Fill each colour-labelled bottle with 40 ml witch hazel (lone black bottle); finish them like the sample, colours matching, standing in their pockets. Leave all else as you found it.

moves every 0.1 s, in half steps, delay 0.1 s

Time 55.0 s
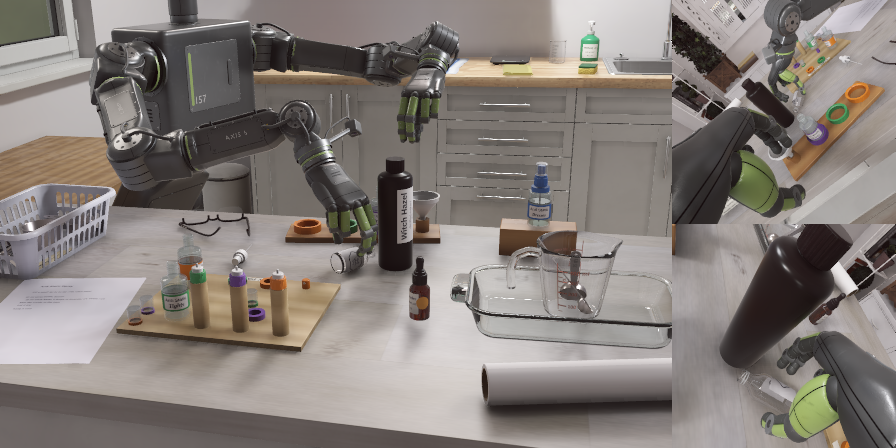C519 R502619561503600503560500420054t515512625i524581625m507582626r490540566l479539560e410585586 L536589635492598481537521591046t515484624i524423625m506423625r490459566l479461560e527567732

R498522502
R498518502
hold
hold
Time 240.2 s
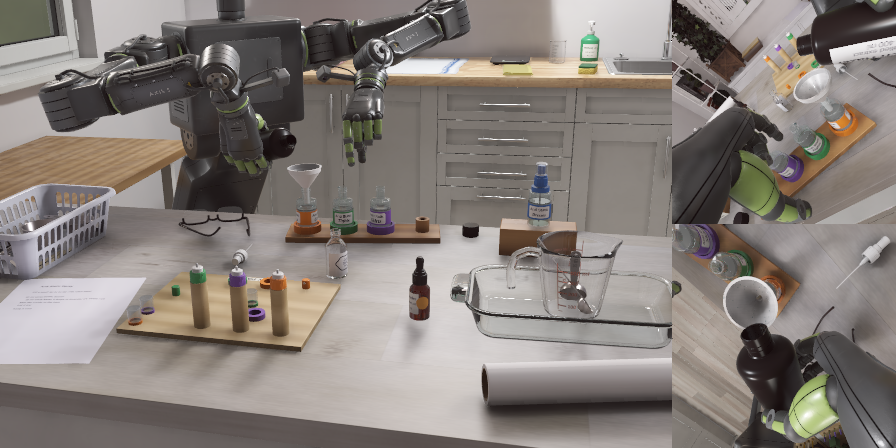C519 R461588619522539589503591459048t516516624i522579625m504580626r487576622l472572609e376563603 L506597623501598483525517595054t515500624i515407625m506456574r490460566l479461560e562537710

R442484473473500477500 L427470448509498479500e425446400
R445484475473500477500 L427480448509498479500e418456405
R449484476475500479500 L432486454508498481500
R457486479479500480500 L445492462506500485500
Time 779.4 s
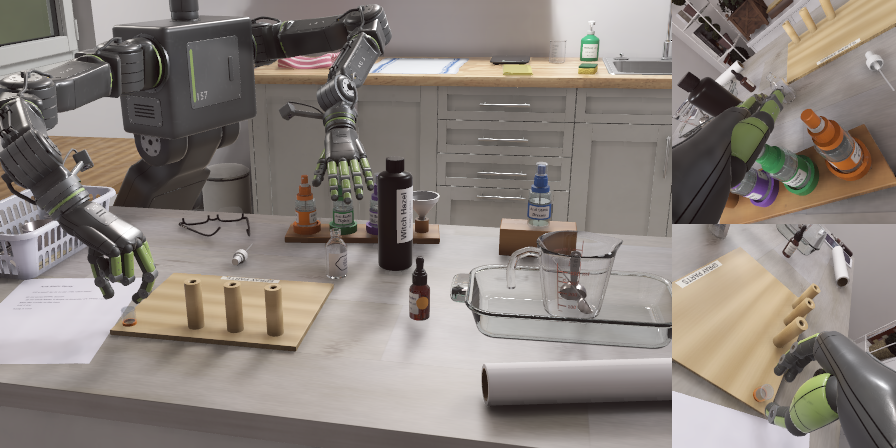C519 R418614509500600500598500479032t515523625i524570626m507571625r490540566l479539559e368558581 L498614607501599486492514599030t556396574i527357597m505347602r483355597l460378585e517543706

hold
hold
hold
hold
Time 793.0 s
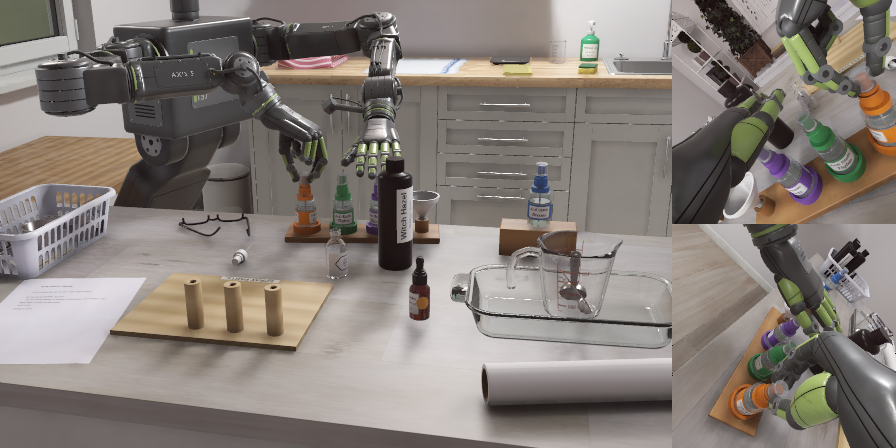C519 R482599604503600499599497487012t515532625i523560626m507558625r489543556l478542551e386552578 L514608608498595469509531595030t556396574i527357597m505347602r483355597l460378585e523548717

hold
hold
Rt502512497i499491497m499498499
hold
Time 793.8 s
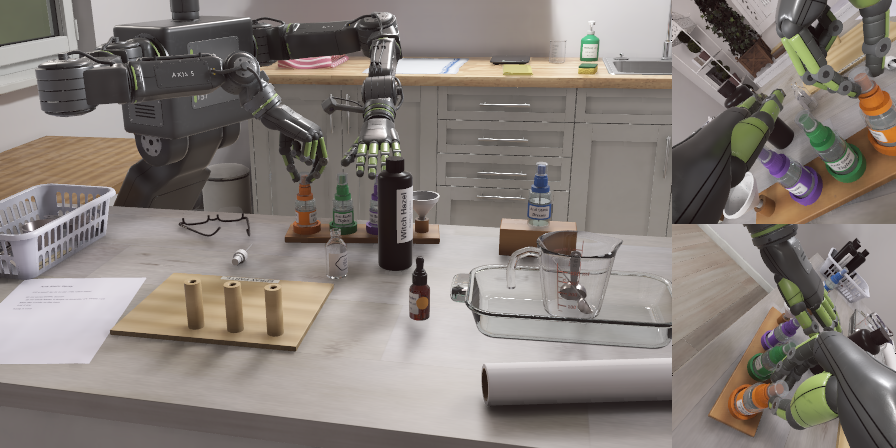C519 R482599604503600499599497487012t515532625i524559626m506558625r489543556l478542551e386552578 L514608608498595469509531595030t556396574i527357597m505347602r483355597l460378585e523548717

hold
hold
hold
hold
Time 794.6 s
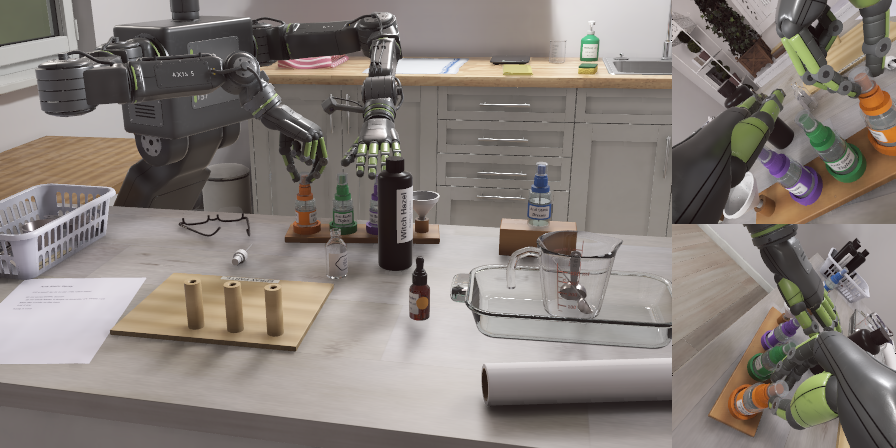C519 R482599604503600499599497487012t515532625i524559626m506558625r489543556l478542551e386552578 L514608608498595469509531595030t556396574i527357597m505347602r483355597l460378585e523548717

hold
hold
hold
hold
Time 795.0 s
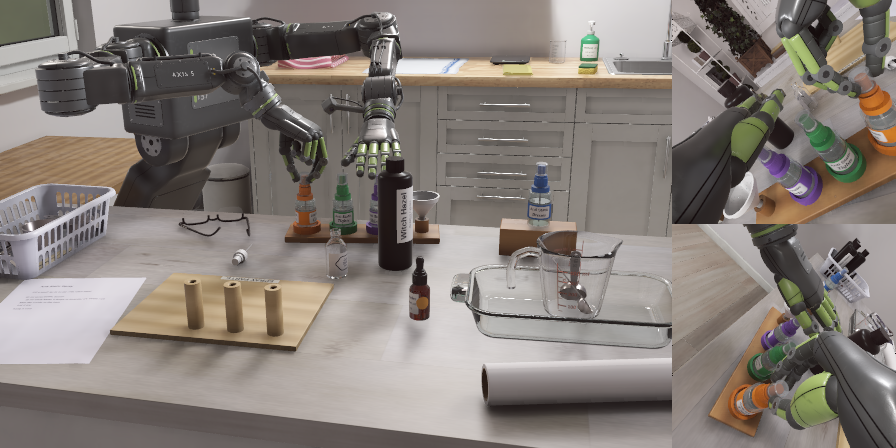C519 R482599604503600499599497487012t515532625i524559626m506558625r489543556l478542551e386552578 L514608608498595469509531595030t556396574i527357597m505347602r483355597l460378585e523548717

hold
hold
hold
hold
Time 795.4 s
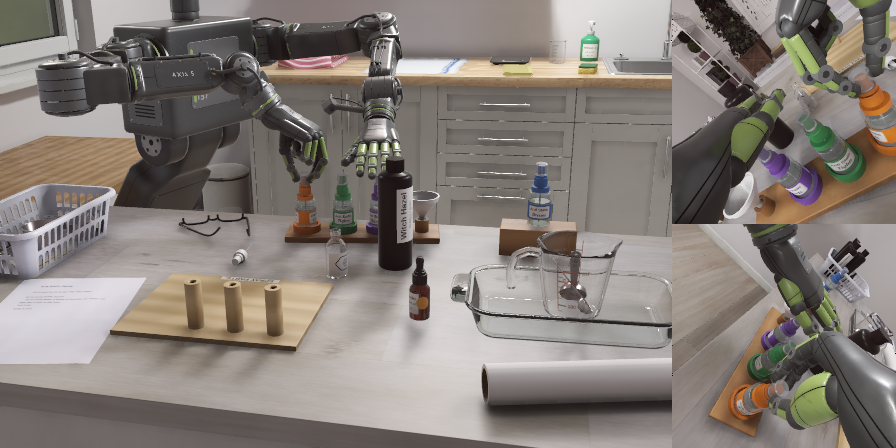C519 R482599604503600499599497487012t515532625i524559626m506558625r489543556l478542551e386552578 L514608608498595469509531595030t556396574i527357597m505347602r483355597l460378585e523548717

hold
hold
hold
hold
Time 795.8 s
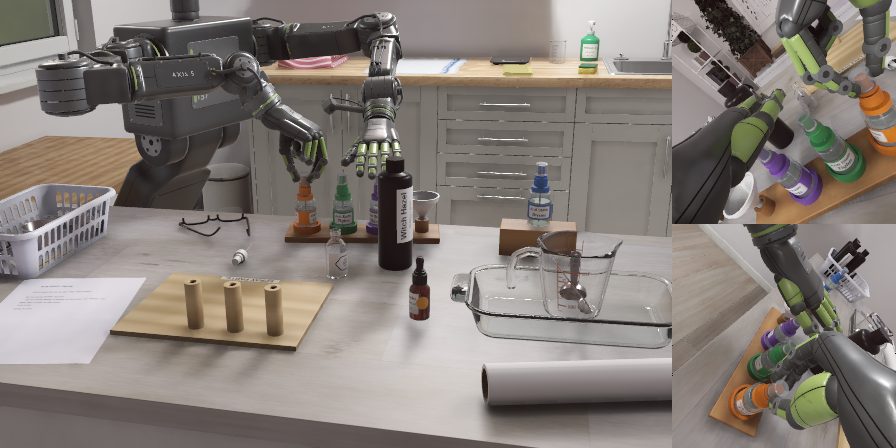C519 R482599604503600499599497487012t515532625i524559626m506558625r489543556l478542551e386552578 L514608608498595469509531595030t556396574i527357597m505347602r483355597l460378585e523548717

hold
hold
hold
hold
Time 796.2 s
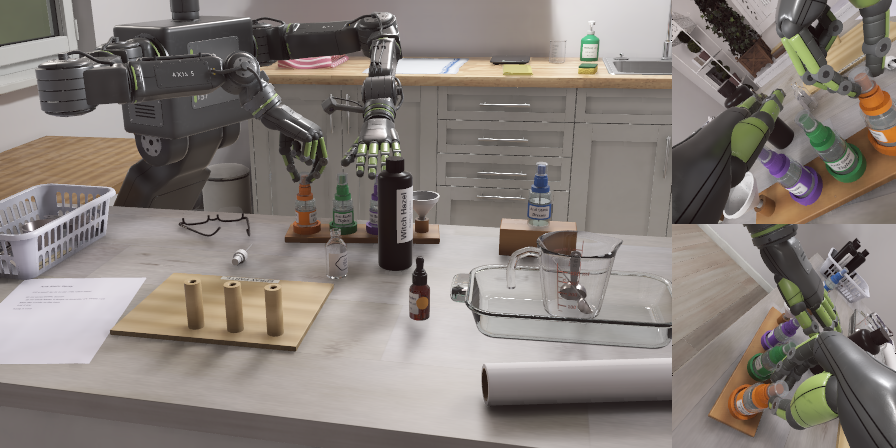C519 R482599604503600499599497487012t515532625i524559626m506558625r489543556l478542551e386552578 L514608608498595469509531595030t556396574i527357597m505347602r483355597l460378585e523548717

hold
hold
hold
hold
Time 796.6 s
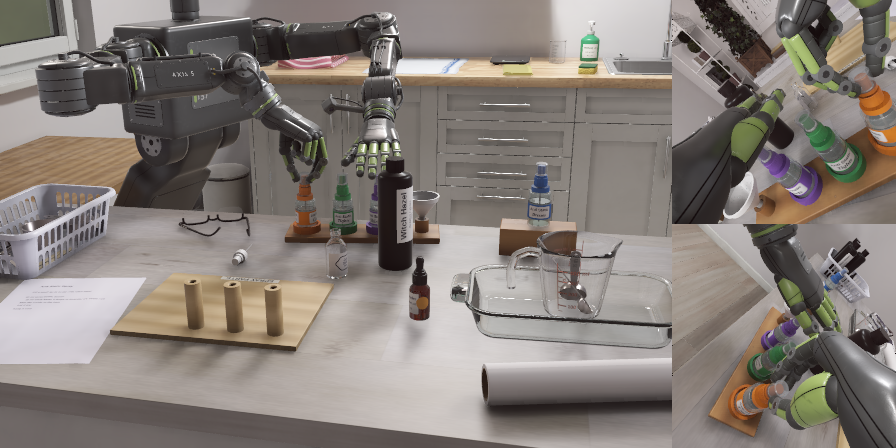C519 R482599604503600499599497487012t515532625i524559626m506558625r489543556l478542551e386552578 L514608608498595469509531595030t556396574i527357597m505347602r483355597l460378585e523548717

hold
hold
hold
hold
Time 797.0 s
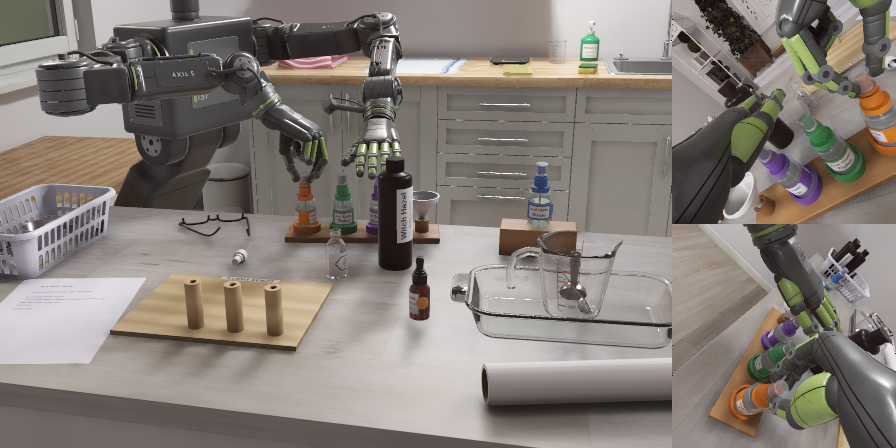C519 R482599604503600499599497487012t515532625i524559626m506558625r489543556l478542551e386552578 L514608608498595469509531595030t556396574i527357597m505347602r483355597l460378585e523548717

hold
hold
hold
hold
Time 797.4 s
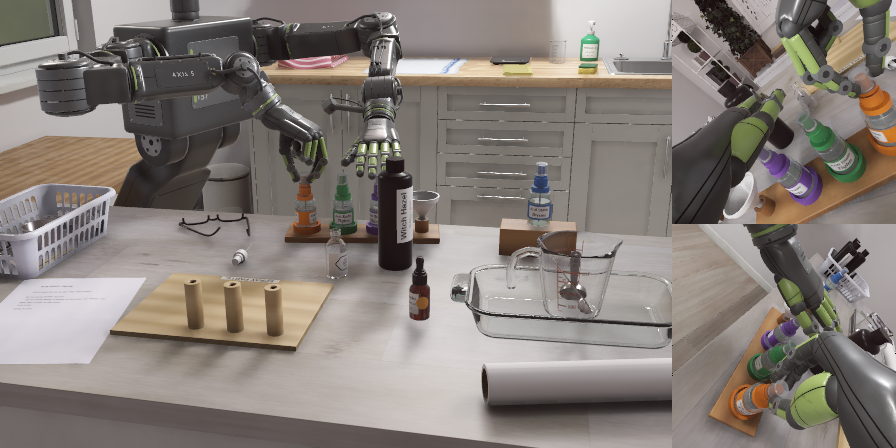C519 R482599604503600499599497487012t515532625i524559626m506558625r489543556l478542551e386552578 L514608608498595469509531595030t556396574i527357597m505347602r483355597l460378585e523548717

hold
hold
hold
hold
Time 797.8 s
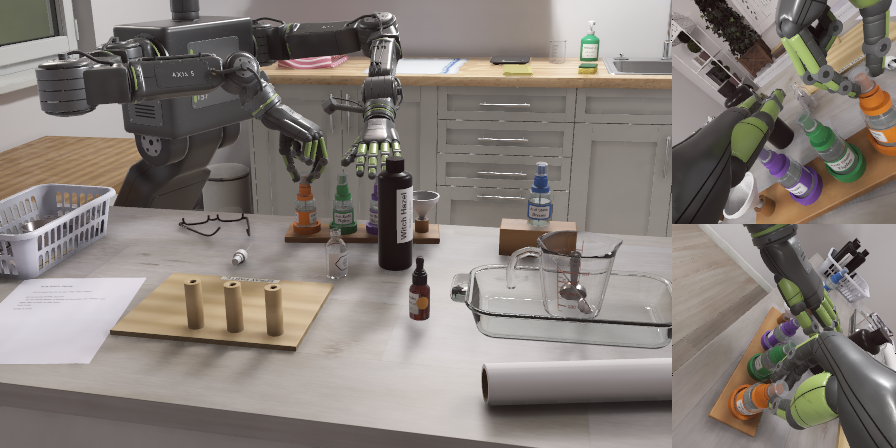C519 R482599604503600499599497487012t515532625i524559626m506558625r489543556l478542551e386552578 L514608608498595469509531595030t556396574i527357597m505347602r483355597l460378585e523548717

hold
hold
hold
hold
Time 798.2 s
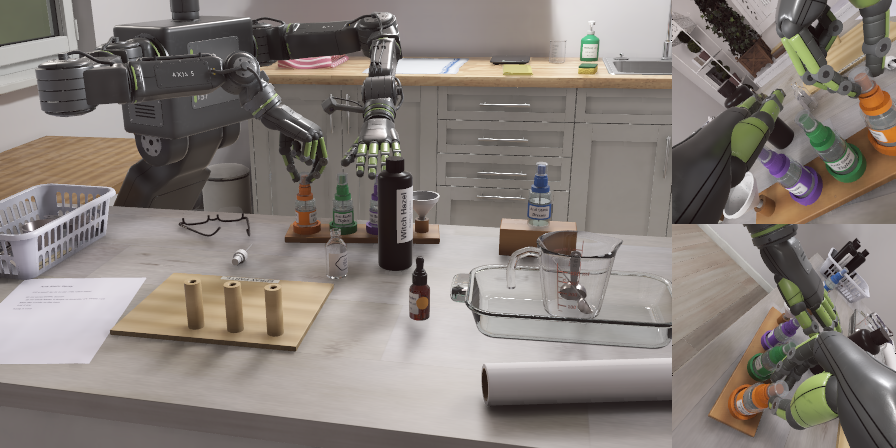C519 R482599604503600499599497487012t515532625i524559626m506558625r489543556l478542551e386552578 L514608608498595469509531595030t556396574i527357597m505347602r483355597l460378585e523548717

hold
Rm501497498
hold
hold
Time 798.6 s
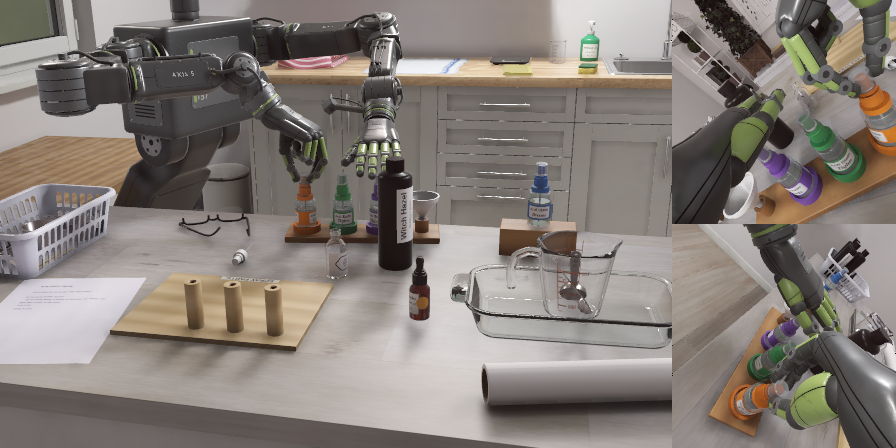C519 R482599604503600499599497487012t515532625i524559626m506558625r489543556l478542551e386552578 L514608608498595469509531595030t556396574i527357597m505347602r483355597l460378585e523548717

hold
hold
hold
hold
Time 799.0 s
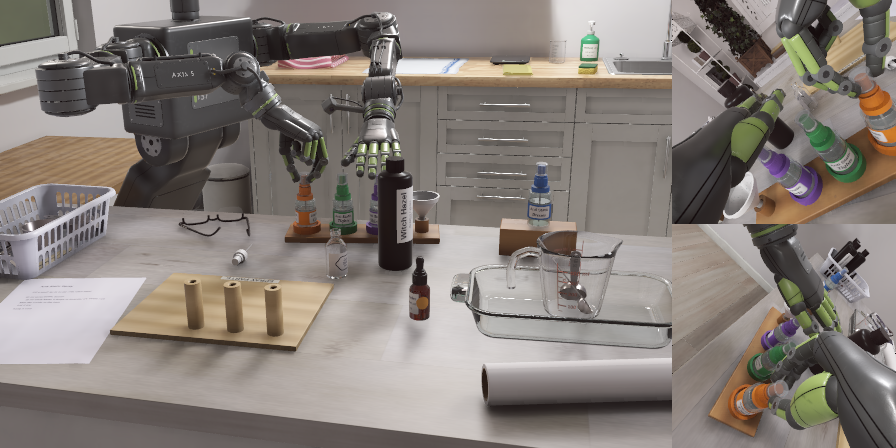C519 R482599604503600499599497487012t515532625i524559626m507558625r489543556l478542551e386552578 L514608608498595469509531595030t556396574i527357597m505347602r483355597l460378585e523548717

hold
hold
hold
hold
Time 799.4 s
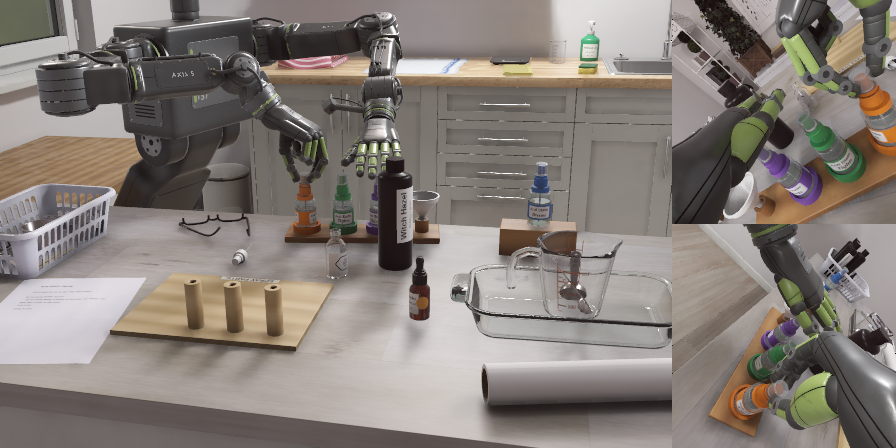C519 R482599604503600499599497487012t515532625i524559626m507558625r489543556l478542551e386552578 L514608608498595469509531595030t556396574i527357597m505347602r483355597l460378585e523548717

hold
hold
hold
hold
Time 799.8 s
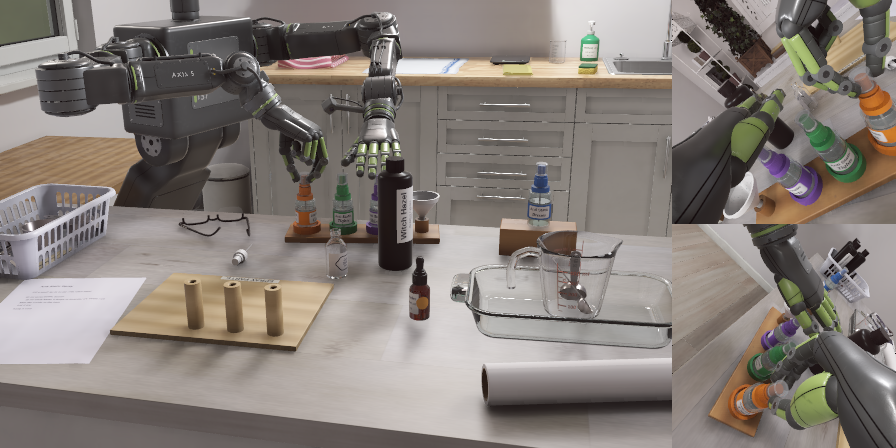C519 R482599604503600499599497487012t515532625i524559626m507558625r489543556l478542551e386552578 L514608608498595469509531595030t556396574i527357597m505347602r483355597l460378585e523548717

hold
hold
Rt503511497
hold
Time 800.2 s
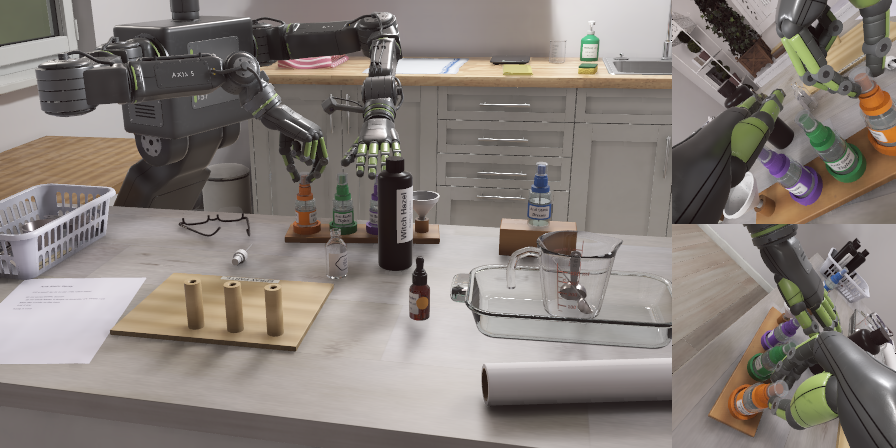C519 R482599604503600499599497487012t515532625i524559626m507558625r489543556l478542551e386552578 L514608608498595469509531595030t556396574i527357597m505347602r483355597l460378585e523548717

hold
Rm500498500
hold
hold
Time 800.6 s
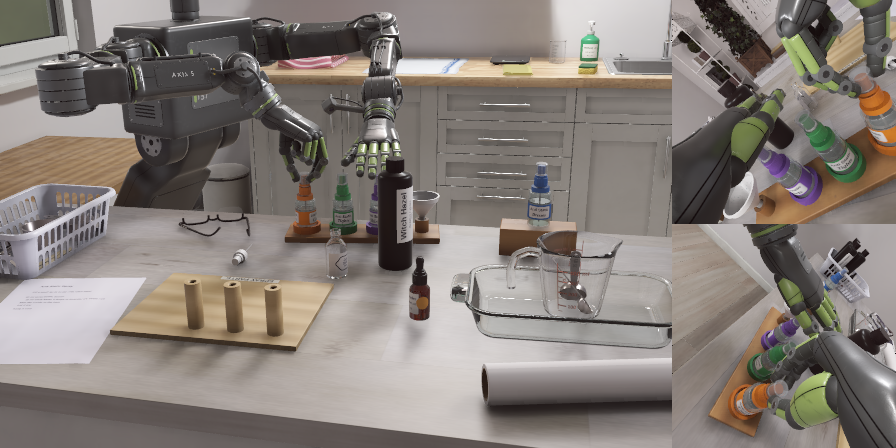C519 R482599604503600499599497487012t516531625i524559626m507558625r489543556l478542551e386552578 L514608608498595469509531595030t556396574i527357597m505347602r483355597l460378585e523548717

hold
hold
hold
hold
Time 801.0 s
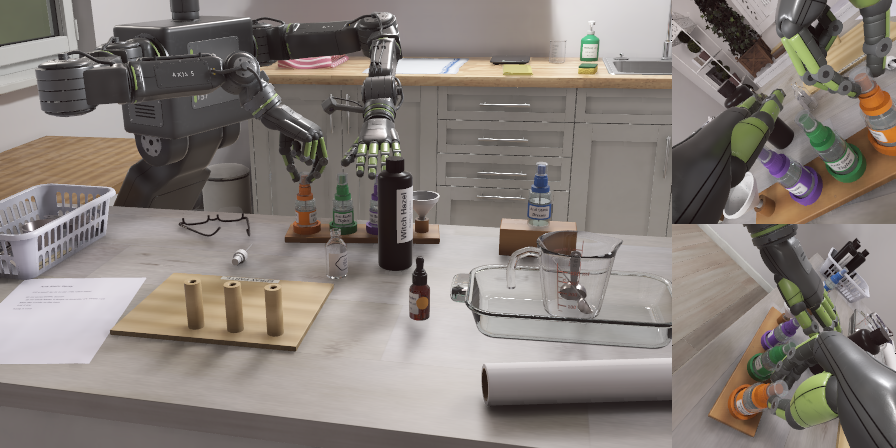C519 R482599604503600499599497487012t516531625i524560626m507558625r489543556l478542551e386552578 L514608608498595469509531595030t556396574i527357597m505347602r483355597l460378585e523548717

hold
hold
hold
hold
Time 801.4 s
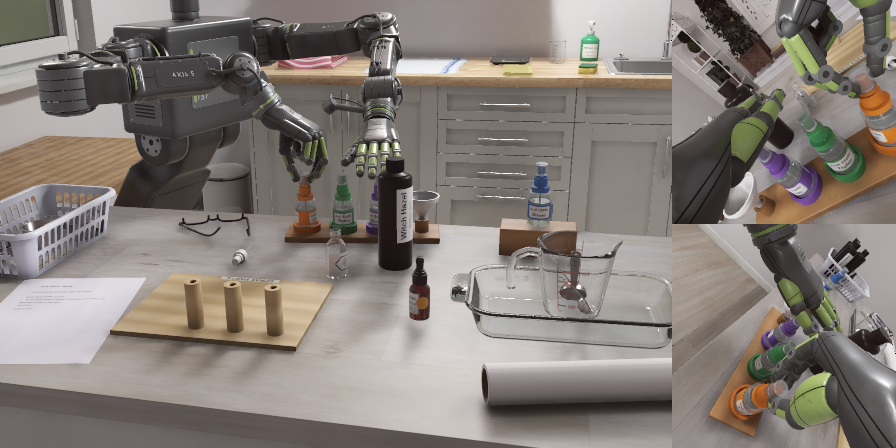C519 R482599604503600499599497487012t516531625i524560626m507558625r489543556l478542551e386552578 L514608608498595469509531595030t556396574i527357597m505347602r483355597l460378585e523548717

hold
hold
hold
hold
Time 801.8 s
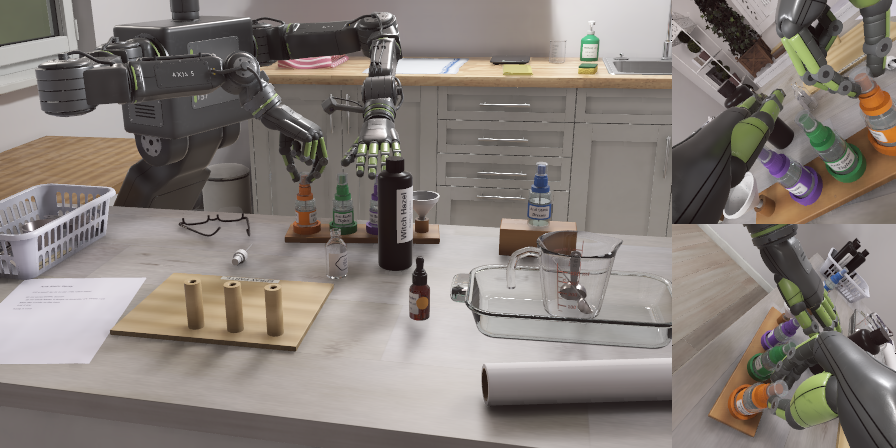C519 R482599604503600499599497487012t516531625i524560626m507558625r489543556l478542551e386552578 L514608608498595469509531595030t556396574i527357597m505347602r483355597l460378585e523548717

hold
hold
hold
hold
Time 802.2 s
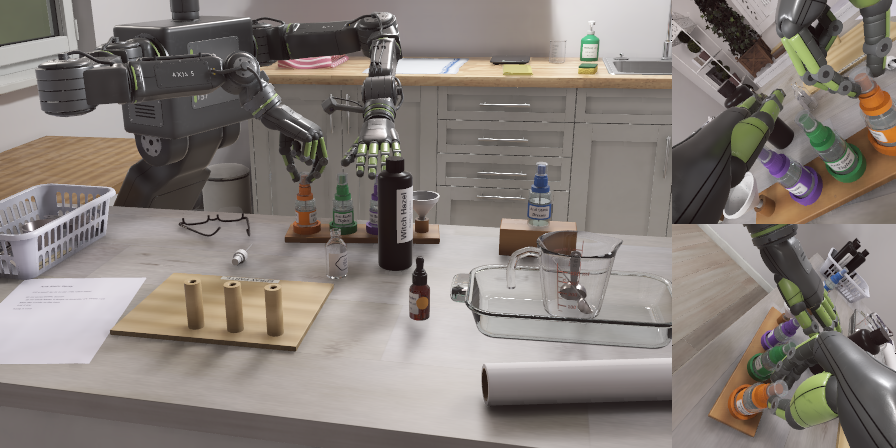C519 R482599604503600499599497487012t516531625i524560626m507558625r489543556l478542551e386552578 L514608608498595469509531595030t556396574i527357597m505347602r483355597l460378585e523548717

hold
hold
hold
hold
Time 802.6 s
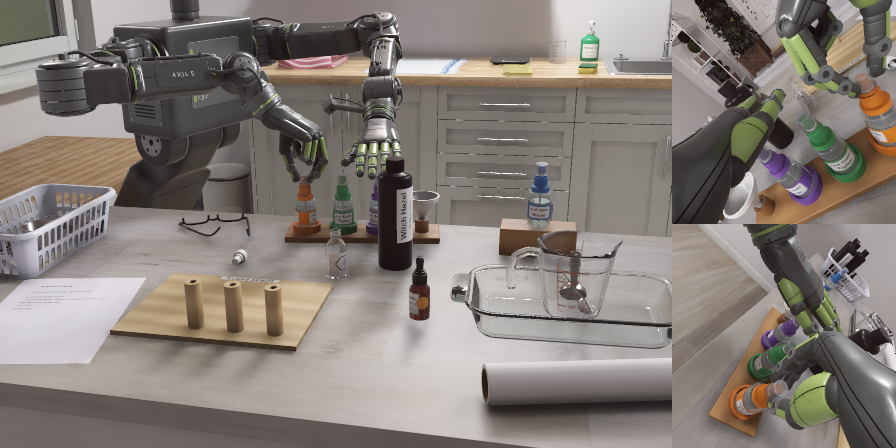C519 R482599604503600499599497487012t516531625i524560626m507558625r489543556l478542551e386552578 L514608608498595469509531595030t556396574i527357597m505347602r483355597l460378585e523548717

hold
Rt501508498i498493498
Rt500502500i500498500m500499500
R498498502500498500500t500499500i500501500m500501500
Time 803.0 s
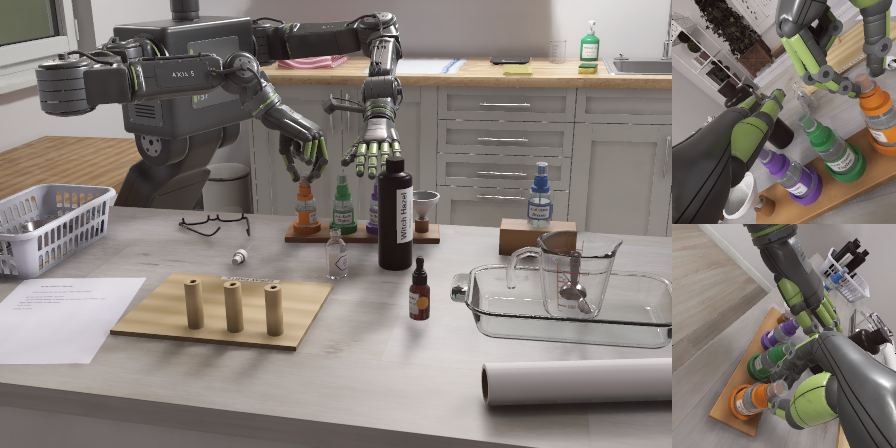C519 R482599604503600499599497487012t516531625i524560626m507558625r489543556l478542551e386552578 L514608608498595469509531595030t556396574i527357597m505347602r483355597l460378585e523548717

Rt500497500i500503500m500504500
Rt500495500i500506500m500507500
R500496504500498500500t500483499i500518499m500521499r500499502l500499501
R500488504t500474500i499528499m500529500r500498506l501498505
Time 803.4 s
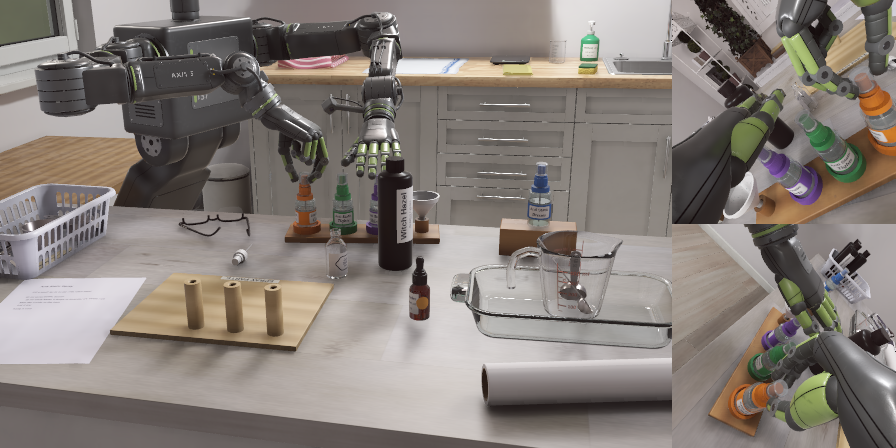C519 R482599604503600499599497488019t516528625i524563626m507562625r489543556l478542551e385552578 L514608608498595469509531595030t556396574i527357597m505347602r483355597l460378585e523548717

R499476504t500480499i499522499m500522499r500498504l500498504
R497462504m499511500r500498507l501499506
R493452505 L497498504
R483450510r500500505l501500504 L488496503502500500500
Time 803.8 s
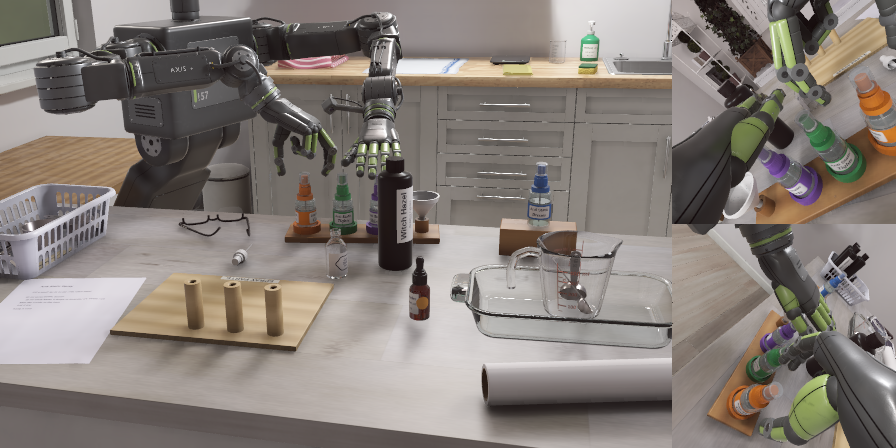C519 R481595604503600499599497489068t515505624i524589625m507589625r490541561l478540556e385550578 L514608608498595469509531595030t556396574i527357597m505347602r483355597l460378585e523548717

R473456513r500500502 L476494503504500500500
R475464513498498502500 L454492504506500499500
R477470511498494502500 L436492506510500499500
R471464514500492502500 L418494504512500499500e485482476
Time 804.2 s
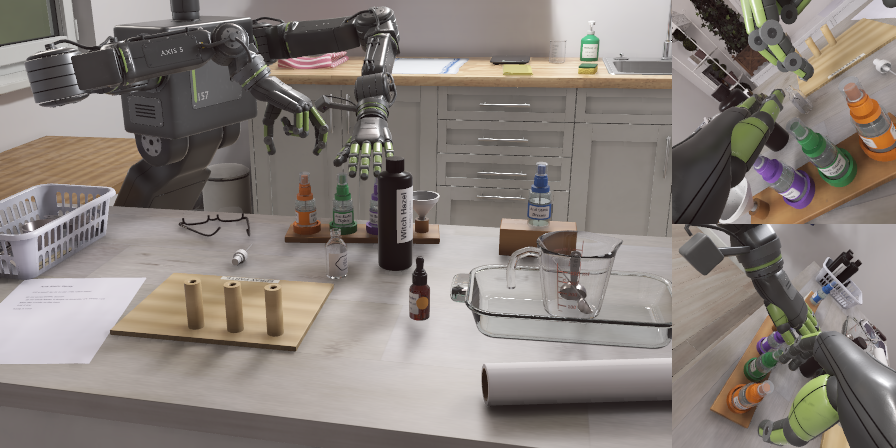C519 R477586606503600499599497489070t515504624i524590625m506589625r490540566l479539559e382547579 L508607608498596472509528595030t556396574i527357597m505347602r483355597l460378585e522543715

R464454517502490504500 L406500505514500498500
R460452521502490504500 L408508505514500500500
R460454521500492502500 L418516504512500501500
R470464516500494502500 L440524503508500499500
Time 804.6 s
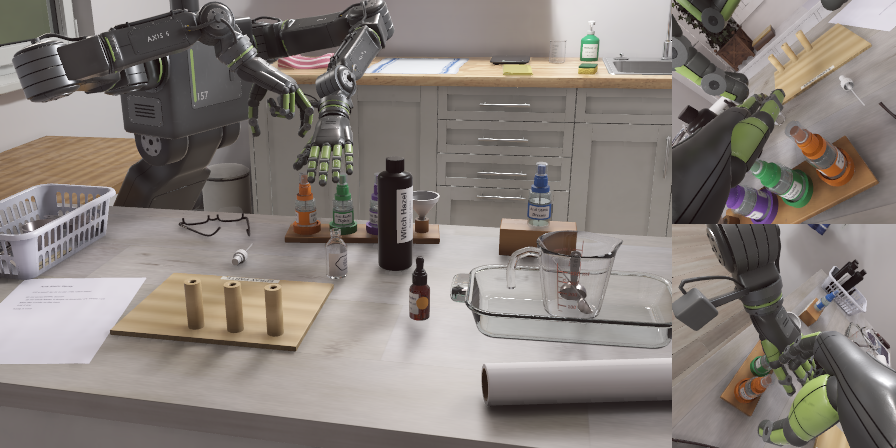C519 R470577609501600500600499496070t515504624i524590625m506589625r490540566l479539559e377545579 L490608608499598482510518598030t556396574i527357597m505347602r483355597l460378585e518540708

R481476510500496502500 L464530504504500500500
R493486507 L484530504
L497522504
L500512504
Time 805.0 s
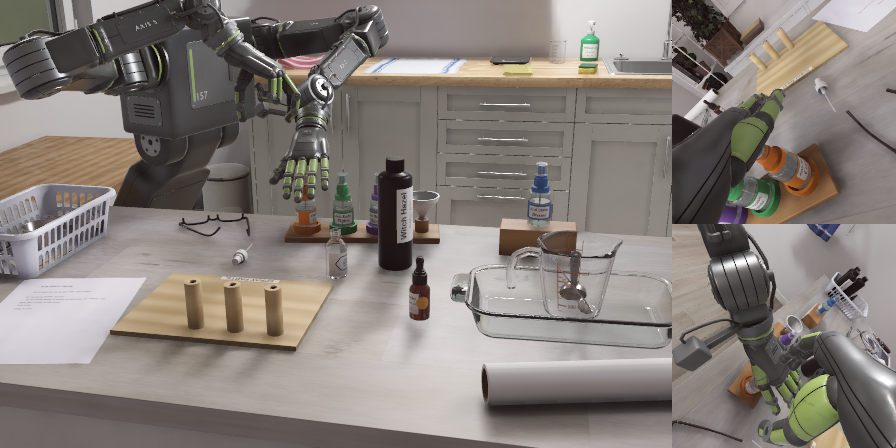C519 R465572611500600500600500500070t515504624i524590625m506589625r490540566l479539559e375543580 L481614609499599486510514599030t556396574i527357597m505347602r483355597l460378585e516544703

L500502502500500500500
L498498502
hold
hold
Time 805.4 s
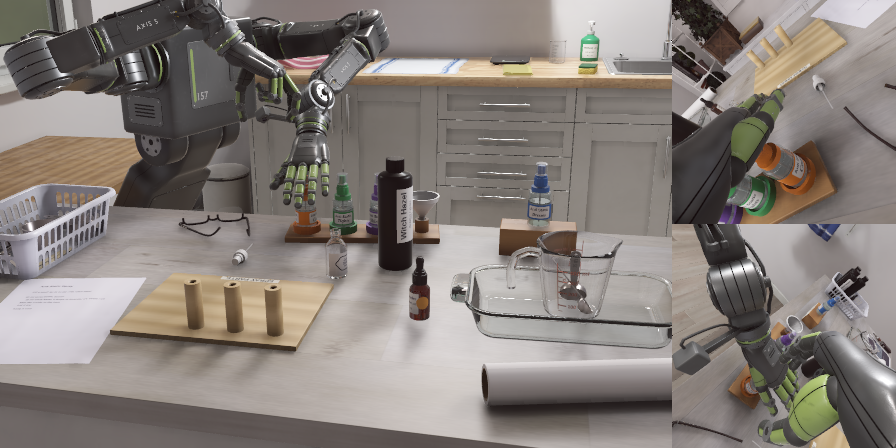C519 R465572611500600500600500499070t515504624i524590625m506589625r490540566l479539559e375543580 L481616609499599486510514599030t556396574i527357597m505347602r483355597l460378585e516545703

hold
hold
hold
hold
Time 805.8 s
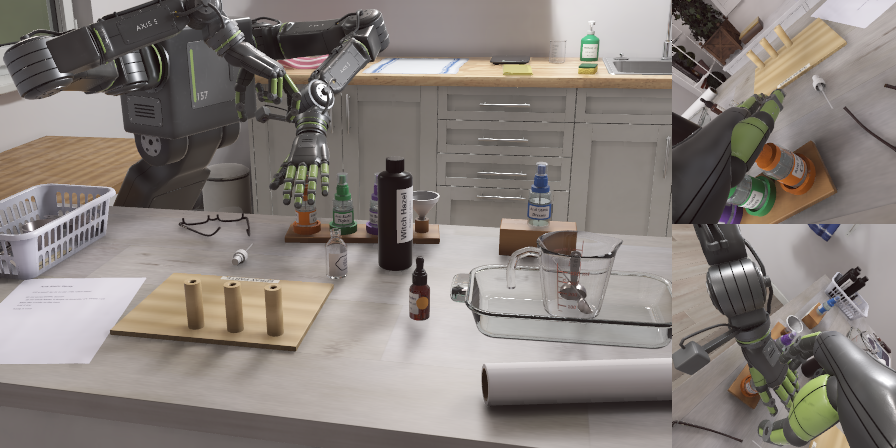C519 R465572611500600500600500499070t515504624i524590625m506589625r490540566l479539559e375543580 L481616609499599486510514599030t556396574i527357597m505347602r483355597l460378585e516545703

hold
hold
hold
hold
